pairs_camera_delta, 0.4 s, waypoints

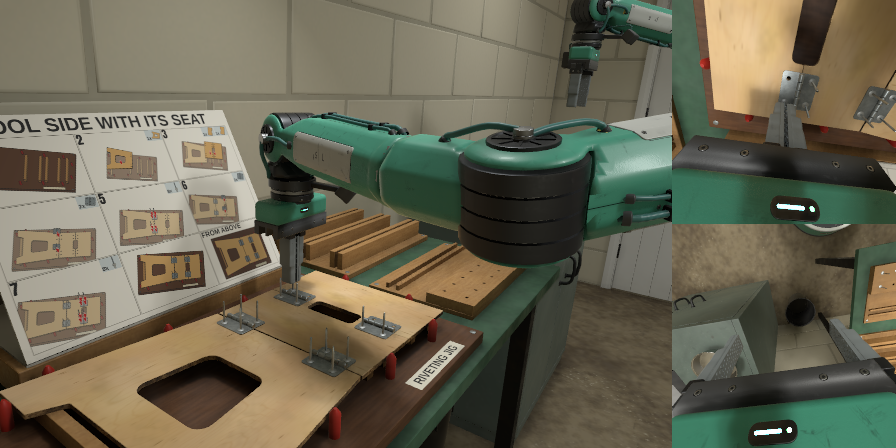R 579 -294 1169, -3 96 27, -59 20 -78, 110. L -69 77 752, -4 96 28, -59 20 -78, 2. Base. Camera 338, 4 -96 -27

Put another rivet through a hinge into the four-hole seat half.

R: position x=+0 y=+0 z=+0 | L: position x=+0 y=-5 z=-1 rotation rx=+0.0 ry=+0.0 rz=-0.1 grip=+15 | base forward=+0 left=+0 turn_left=+0.0
